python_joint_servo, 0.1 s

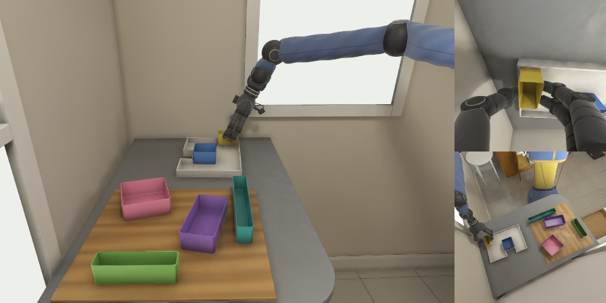R joints 97 54 -106 77 -55 7 1, 987 -484 57, 40 21 -89, -43 90 2, 35, tips 0 -30 176, 15 28 178, -15 28 178. Torso joints 599. Base. Camera 486 618 506, 38 -83 -40, -91 -42 1
arm.servo_j([1.700, 0.937, -1.843, 1.341, -0.954, 0.129, 0.021])
arm.gripper.move(0.035)
arm.move_thumb(0.000, -0.030, 0.176)
arm.move_index(0.015, 0.028, 0.178)
arm.move_middle(-0.015, 0.028, 0.178)
torso.move(0.599)
base.move(0.000, 0.000, 0.000)

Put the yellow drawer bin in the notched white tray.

arm.servo_j([1.690, 0.939, -1.842, 1.341, -0.945, 0.125, 0.018])
arm.gripper.move(0.021)
arm.move_thumb(0.000, -0.021, 0.173)
arm.move_index(0.015, 0.020, 0.176)
arm.move_middle(-0.015, 0.021, 0.176)
